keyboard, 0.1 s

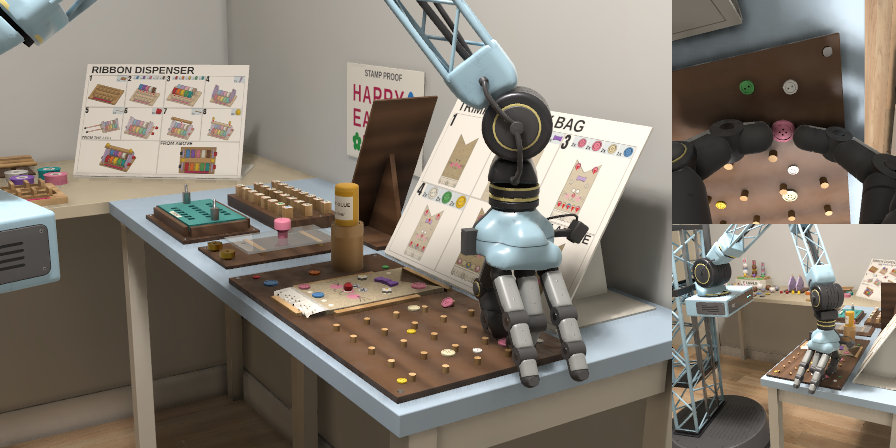R 216 423 1019, 1 100 -1, 25 -1 -97, 16, tips 0 -21 157, 30 120 160, 0 18 160, -30 120 161. Base. Camera 426, 0 26 97, 100 0 0

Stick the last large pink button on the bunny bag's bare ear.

> x3 ring 0 -1 1
